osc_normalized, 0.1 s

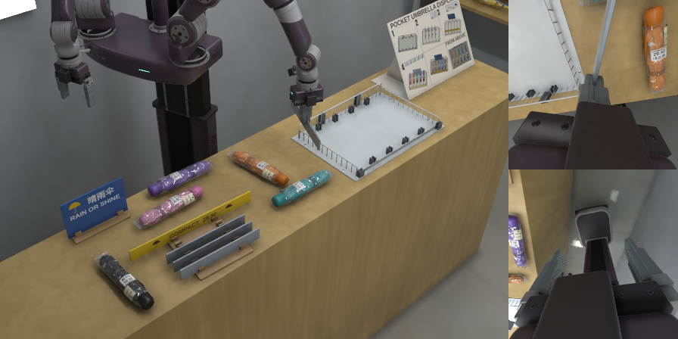R 347 -38 1209, 0 0 -100, 0 -100 0, 94. L -5 577 1111, 0 0 -100, 71 -71 0, 4. Base. Camera 1544 1238 2277, -68 -37 -63, -48 88 -1

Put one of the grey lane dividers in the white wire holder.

[-0.002, 0.000, 0.001, 0.000, 0.000, 0.000, -1.00, -0.169, 0.038, 0.011, -0.002, -0.002, 0.118, 0.99, 0.000, 0.000, 0.000]
